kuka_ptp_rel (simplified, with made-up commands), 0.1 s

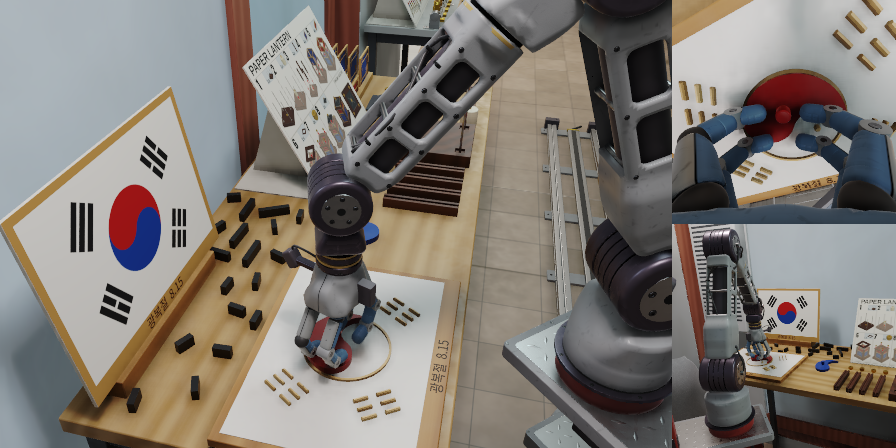R joints 26 15 126 0 39 128, 690 -181 29, 0 0 -100, -90 -43 0, 32, tips 18 -25 131, 18 24 131, -18 20 131, -18 -20 131. Torso joints 248. Base. Camera 1004 362 666, -41 -72 -57, -87 49 0

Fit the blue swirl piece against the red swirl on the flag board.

PTP_REL {A1 0.13, A2 -0.68, A3 -0.11, A4 0.00, A5 0.79, A6 -0.14}
GRIP(35.0)
SET_thumb({thumb_x 0.0, thumb_y -9.6, thumb_z 2.0})
SET_index({index_x 0.0, index_y -2.4, index_z 0.1})
SET_middle({middle_x 0.0, middle_y -4.3, middle_z -0.3})
SET_ring({ring_x 0.0, ring_y 4.3, ring_z -0.3})
